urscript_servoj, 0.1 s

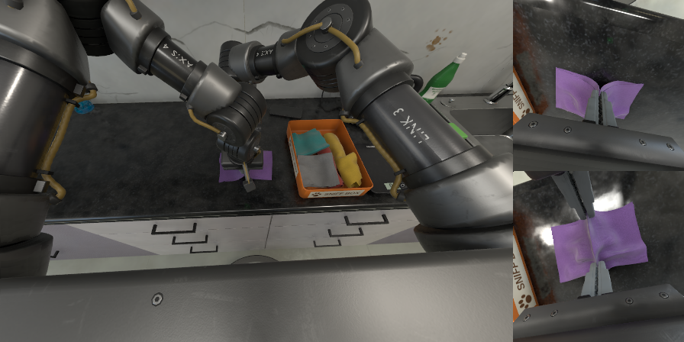R joints 106 -14 -130 60 -62 52 -13, 538 13 56, -29 1 -96, 3 100 0, 2. L joints 117 -6 -120 119 -58 -6 29, 439 18 57, 29 -1 -96, 4 100 0, 3. Torso joints 688. Base. Head -3 56. Camera 121 -4 521, 56 -3 -83, -5 -100 0
servoj([1.8514, -0.2448, -2.2717, 1.0416, -1.0796, 0.8999, -0.2250]) # right
rq_move(250) # right
servoj([2.0348, -0.1054, -2.0921, 2.0848, -1.0096, -0.1020, 0.5087]) # left
rq_move(248) # left
set_torso([0.688])
set_base([0.000, 0.000, 0.0000])
set_head([-0.0536, 0.9789])

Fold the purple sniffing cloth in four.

servoj([1.8558, -0.2441, -2.2706, 1.0433, -1.0820, 0.9034, -0.2253]) # right
rq_move(254) # right
servoj([2.0383, -0.1038, -2.0893, 2.0856, -1.0108, -0.0976, 0.5072]) # left
rq_move(253) # left
set_base([0.000, 0.000, -0.0001])
